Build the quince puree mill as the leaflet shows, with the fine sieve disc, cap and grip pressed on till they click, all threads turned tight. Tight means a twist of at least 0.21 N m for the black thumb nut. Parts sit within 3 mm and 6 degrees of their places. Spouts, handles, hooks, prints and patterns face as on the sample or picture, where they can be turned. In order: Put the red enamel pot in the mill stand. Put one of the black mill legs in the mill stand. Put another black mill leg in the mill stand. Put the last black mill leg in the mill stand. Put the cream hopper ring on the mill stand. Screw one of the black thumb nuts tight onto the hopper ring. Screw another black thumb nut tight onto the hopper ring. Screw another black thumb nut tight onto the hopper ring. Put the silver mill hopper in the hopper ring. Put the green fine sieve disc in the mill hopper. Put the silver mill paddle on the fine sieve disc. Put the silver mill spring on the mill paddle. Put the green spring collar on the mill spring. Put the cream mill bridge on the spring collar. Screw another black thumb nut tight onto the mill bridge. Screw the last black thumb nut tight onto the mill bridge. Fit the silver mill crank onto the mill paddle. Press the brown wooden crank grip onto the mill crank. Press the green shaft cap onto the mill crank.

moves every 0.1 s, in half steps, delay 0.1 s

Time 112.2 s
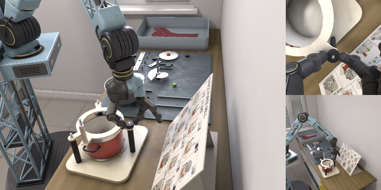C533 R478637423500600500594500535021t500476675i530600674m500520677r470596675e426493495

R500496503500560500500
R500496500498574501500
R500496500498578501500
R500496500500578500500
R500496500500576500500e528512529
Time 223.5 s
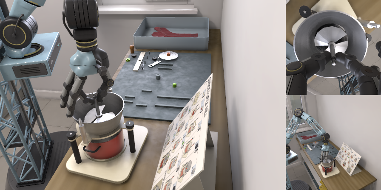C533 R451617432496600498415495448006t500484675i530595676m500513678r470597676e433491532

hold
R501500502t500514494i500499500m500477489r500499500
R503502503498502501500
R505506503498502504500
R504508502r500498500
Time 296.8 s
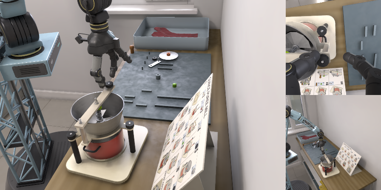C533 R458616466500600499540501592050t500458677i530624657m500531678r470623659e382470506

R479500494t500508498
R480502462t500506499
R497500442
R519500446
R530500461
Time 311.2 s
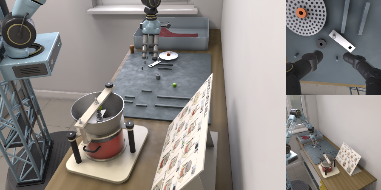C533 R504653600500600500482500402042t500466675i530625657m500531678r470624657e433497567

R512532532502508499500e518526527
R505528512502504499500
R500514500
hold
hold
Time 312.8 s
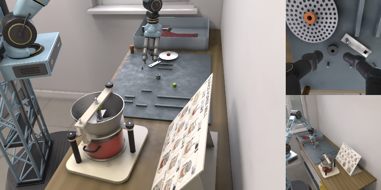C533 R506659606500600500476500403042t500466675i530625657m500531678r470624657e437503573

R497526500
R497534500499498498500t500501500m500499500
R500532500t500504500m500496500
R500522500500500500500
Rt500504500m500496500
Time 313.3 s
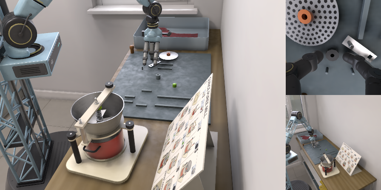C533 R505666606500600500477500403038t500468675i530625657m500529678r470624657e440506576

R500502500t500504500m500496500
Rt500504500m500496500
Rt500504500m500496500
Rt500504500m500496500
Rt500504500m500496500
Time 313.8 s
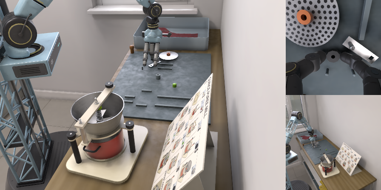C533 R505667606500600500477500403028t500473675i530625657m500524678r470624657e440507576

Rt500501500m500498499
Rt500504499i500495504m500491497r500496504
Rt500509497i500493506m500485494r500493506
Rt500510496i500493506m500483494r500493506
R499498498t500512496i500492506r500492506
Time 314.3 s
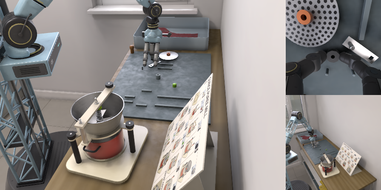C533 R505667606500600500477500403024t500474675i530620661m500521677r470620661e440507576

R499488498i500492506r500492506
R500476497t500510497i500492506r500492506
R498454491500498500500i500492505m500484495r500492505
R493436480500494500500i500492505r500492505
R485432452500488500500i500492505r500493504
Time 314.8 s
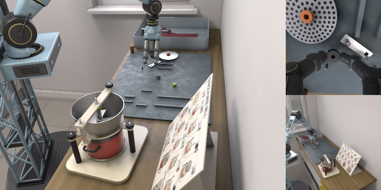C533 R505661605500600500478500403023t500475675i530609669m500522677r470609669e438504574

R477440425500484500500t500510497i500492505r500492504
R471452403498480501500i500492504
R468460396500476503500i500494503r500494503e469454421
R466464394501476502500i500496502r500494503e469458421
R467466391500476500500i500496502e464460425
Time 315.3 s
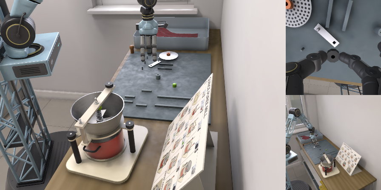C533 R498647583500600500495500400023t500475675i530598675m500521677r470599674e429491559

R465464393498476501500
R467464391498476501500
R468464393498476501500
R466464394498476501500
R466466394498476501500
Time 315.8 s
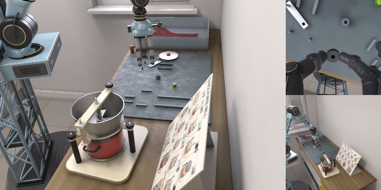C533 R489638555501600500517500401022t500475675i530595676m500521677r470595676e418481541

R468466393500476503500
R468464393500476503500
R468464393498476501500
R465464393500476500500
R465466393500478500500
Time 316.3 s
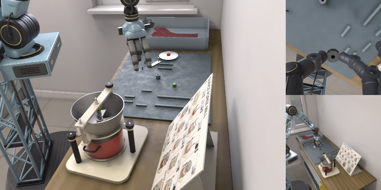C533 R481629528500600500538500408022t500475675i530595677m500521677r470595676e404474529

R467466391498478501500
R468464393498476501500
R469464394498476501500
R466464394498476501500
R468466393498476501500
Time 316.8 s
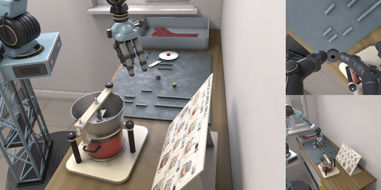C533 R472620500500600501557500418022t500475675i530595677m500521677r470595676e392471521

R466466394498476501500
R467468391498476501500
R468468393500476500500
R467470391500476500500
R465476390497476500500
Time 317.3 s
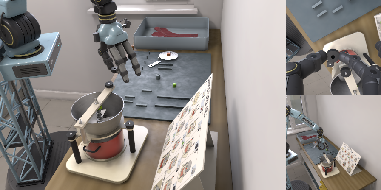C533 R463611472500600501573501432022t500475675i530595677m500521677r470595676e386469517

R465484390497474500500e494504466
R465488390498474501500
R465492387498476501500
R467494388498476501500
R465496390500474500500
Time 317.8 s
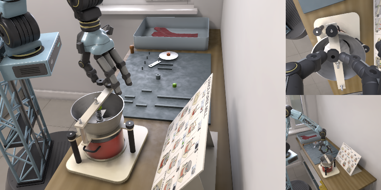C533 R454607443500600500587500450022t500475675i530595677m500521677r470595676e385471507

R464500388500474500500
R464502388497476500500
R466504394497478500500
R471506411498480501500
R478510429498484501500
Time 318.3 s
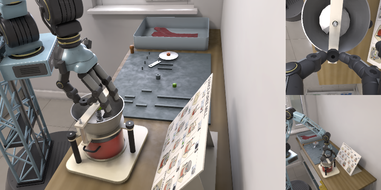C533 R445607415500600500596500470022t500475675i530595677m500521677r470595676e387475494

R489514460
R496518483499496498500
R499514496
hold
hold
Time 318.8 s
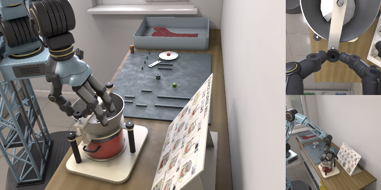C533 R443611407500600500597500477022t500475675i530595677m500521677r470595676e388478487

hold
hold
hold
R500498503
hold
hold
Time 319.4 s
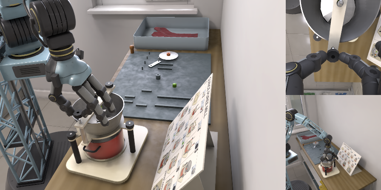C533 R443611407500600500597500476022t500475675i530595677m500521677r470595676e388478487

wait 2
R500504500499500498500
R499508498499500496500
R499510498
R499510498
R501512502
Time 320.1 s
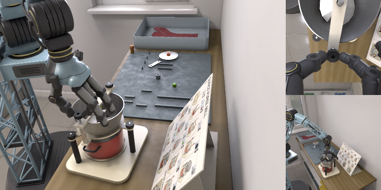C533 R443612407502600500597498476022t500475675i530595677m500521677r470595676e388478487

R501512502
R500510500
R500510500
R500510500
R500508500
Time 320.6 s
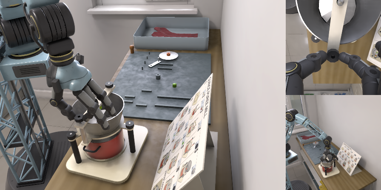C533 R443615407502600500597498476022t500475675i530595677m500521677r470595676e389479485

hold
hold
R503500500t500508498m500488496
R506498500t500503499m500496499
R511498498t500499500m500501500
R516500497
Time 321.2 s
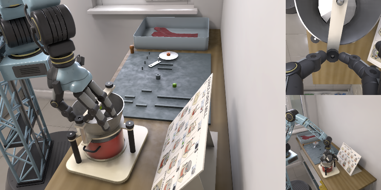C533 R443616407502600500597498476024t500474676i530595677m500521677r470595676e389479485

R516498497500500503500m500502500
R517498498t500502499m500502500
R529500512500500503500t500502499m500504500e507504499
R541500526t500500498i500510495m500508500r500510495
R555500524t500502498i500517491m500508500r500517491
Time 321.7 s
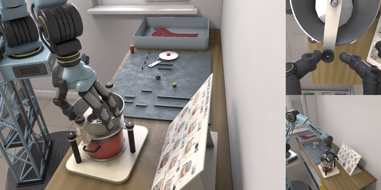C533 R447615408499600500597501476038t500462677i530595677m500524677r470595676e391480484

R558500508t500505498i500523486r500523486
R545502482t500507498i500519487r500519487
R526502466t500507499m500502501r500511492
R503500455i500508493r500507494
R482500455t500502500r500504496
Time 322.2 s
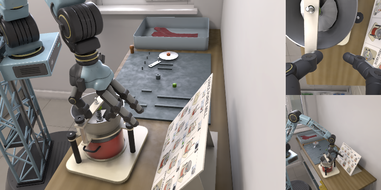C533 R458615407499600500597501476041t500467675i530620661m500531678r470620661e396483482

R463500463t500499501i500504497
R452500475r500502498
R448500495t500493502
R455500515t500490503
R472502535t500489503
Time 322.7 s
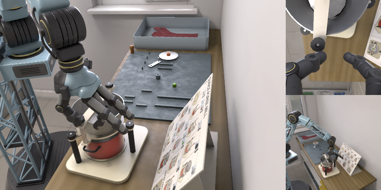C533 R448615400499600500597500477036t500473674i530625657m500532678r470624657e394484479

R495502546t500490503
R518502548t500493502
R537502542
R548502525t500502500
R552502508t500505499
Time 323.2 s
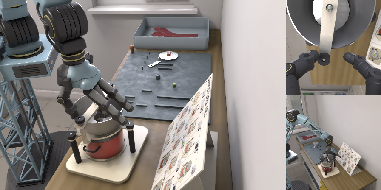C533 R450615410499600500597501476052t500457678i530625657m500532678r470624657e392480485

R542500485t500509498
R529500467t500511498
R503500455t500510498
R479500449t500507498
R462498459
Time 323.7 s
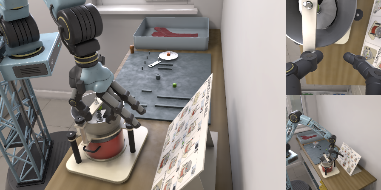C533 R457616404499600500597501476040t500468676i530625657m500532678r470624657e397484481

R451500474
R448500495t500496501
R455500515t500493502
R473500536t500491502
R495502546t500491502
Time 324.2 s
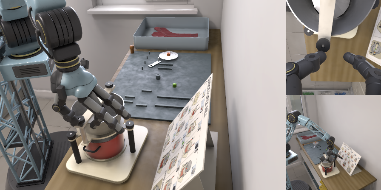C533 R446615401500600500597500476037t500472674i530625657m500532678r470624657e393483480

R519504550t500492502
R538504544
R549502526
R552502508t500504500
R544502483t500507500
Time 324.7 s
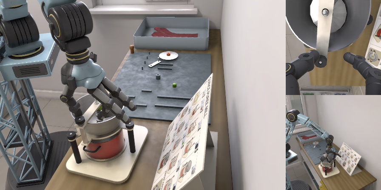C533 R452615411499600500597501476051t500458677i530625657m500532678r470624657e393481485

R529502467t500509499
R503502455t500508499
R479502449t500506499
R460500460t500503499
R451500474t500499500
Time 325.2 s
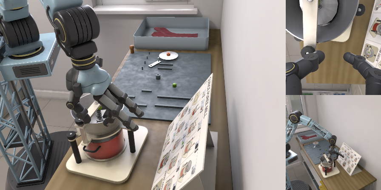C533 R455616402499600500597501476038t500471675i530625657m500532678r470624657e397484480

R449500496t500496501
R455500515t500492502
R475500535t500491502
R495502546t500490502
R519502550e494490518
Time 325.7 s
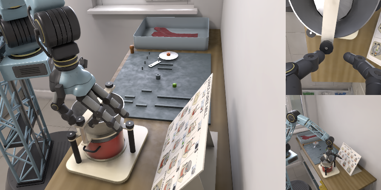C533 R446615403499600499597500476041t500468675i530625657m500532678r470624657e392482482

R538502544t500496501e505496512
R549502526
R550504512t500504500
R525502513t500507499
R490500519t500509499
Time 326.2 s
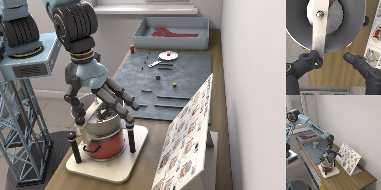C533 R455616411499600500597501476050t500459677i530625657m500532678r470624657e394481484

R456498514t500507499
R442498495t500504499
R451500471
R467500462
R485502473
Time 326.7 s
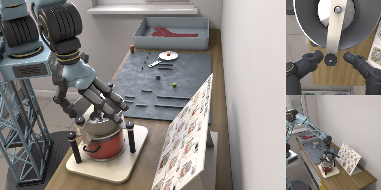C533 R444616409500600500597500476042t500467676i530625657m500532678r470624657e390479486

R494502490500500500500t500499500
hold
hold
R513498497
R526498499
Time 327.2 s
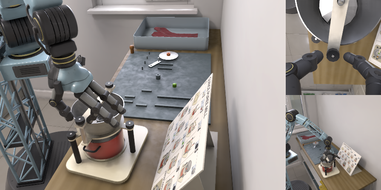C533 R443616407500600500597500476042t500466676i530625657m500532678r470624657e389480484

R537500513
R541502526t500501500
R548502522
R552502508t500507499
R542504485t500509499
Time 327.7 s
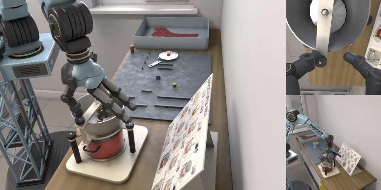C533 R453615411499600500597501476048t500461676i530625657m500532678r470624657e393481485

R526502469t500508499
R503502458
R486502454t500502500
R487500458t500498500
R491500465
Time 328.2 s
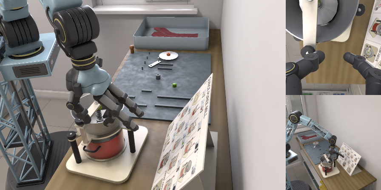C533 R456616402499600500597501476039t500470675i530625657m500532678r470624657e397484480

R475500477
R450500488
R438498511
R445498534
R470498550
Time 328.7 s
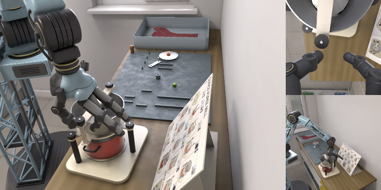C533 R446616399500600500597500476042t500467676i530625657m500532678r470624657e393484478

R488498550
R498500531
R502502511
hold
hold
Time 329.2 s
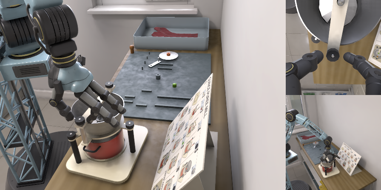C533 R443616407500600500597500476042t500467676i530625657m500532678r470624657e390480485

R500504500t500501500m500498499
R499506498t500504500m500494499
R502506499m500494500
Rt500504500
R500500500t500504500m500496500
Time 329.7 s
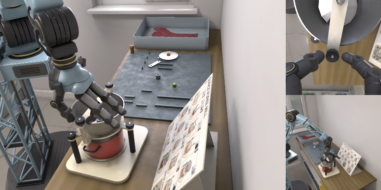C533 R444617407500600500597500476034t500470676i530625657m500527678r470624657e390480484

Rt500504500m500495500
Rt500499500m500495500
Rm500495500
Rm500495500
Rt500513496i500497503m500482493r500497503
Rt500525491i500493506m500466483r500493506
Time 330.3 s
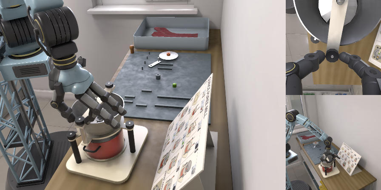C533 R444617407500600500597500476028t500470676i530625657m500522678r470624657e390480484

Rt500527490i500493506m500463480
Ri500492506r500492506
Rt500520493i500492506m500470486r500492506
Rt500514495i500492506m500477490r500492506
Ri500492505r500492505
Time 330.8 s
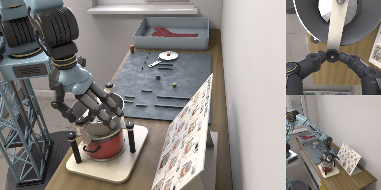C533 R443617407500600500597500477022t500474675i530615665m500519677r470615665e390480484

Ri500492505r500492505
Ri500492505r500492505
Rt500515495i500492505r500492505
Ri500493504r500492504
hold
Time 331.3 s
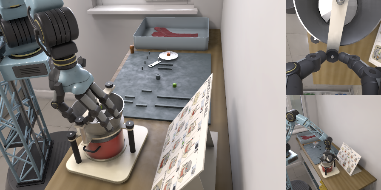C533 R443617407500600500597500476022t500474675i530604672m500520677r470604672e390480484

hold
R500500500500514500500i500498501r500496501
R500500500500530500500
R500498500500550500500
R500500500500566500500t500519493m500472487
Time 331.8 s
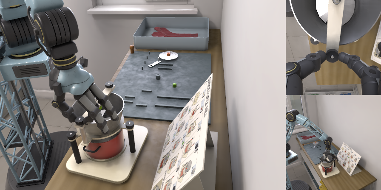C533 R443617407500600500594500467023t500474675i530599675m500520677r470595676e391480484

R500500500500576500500t500522492m500467484
R500498500500578500500t500525490m500463481
R500500500500578500500t500528488m500459477e514500509
R500500500500576500500t500531486m500455473
R500498500500576500500t500533485m500453471
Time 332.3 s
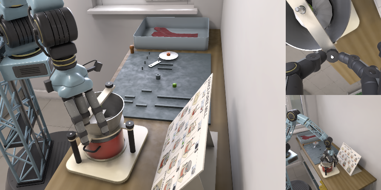C533 R443617407500600500555500416022t500474675i530598675m500519677r470594676e395480487

R501498502500576500500
R501498502500578500500t500532485i500499500
R500498500500578500500
R500498500498576501500
R501498502498576501500i500498501
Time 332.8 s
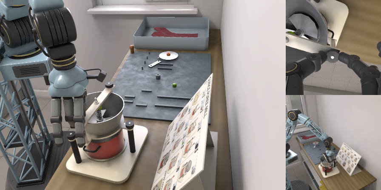C533 R443617407500600500488500401021t500475675i530597676m500519677r470594676e400481490

R501498502500576500500
R501498502500576500500
R500498500500572500500
R501498502499566498500e511502509
R501498502499558498500
